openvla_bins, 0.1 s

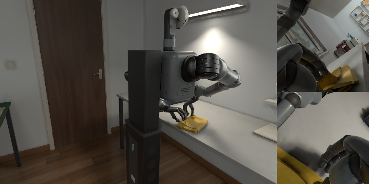R 417 184 1317, 17 98 8, -71 7 70, 27, tips 17 25 123, 25 69 125, 6 69 125, -15 69 121. L 324 212 1214, 52 80 -29, -51 57 64, 27, tips 17 -25 124, 25 -69 124, 6 -69 125, -15 -69 121. Base. Camera 561, 0 -97 -26

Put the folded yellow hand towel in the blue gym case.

126 125 129 129 128 130 80 128 128 128 128 128 128 128 128 128 128 129 128 125 125 129 130 128 129 79 128 128 128 128 128 128 128 128 128 128 127 128 128 128 128
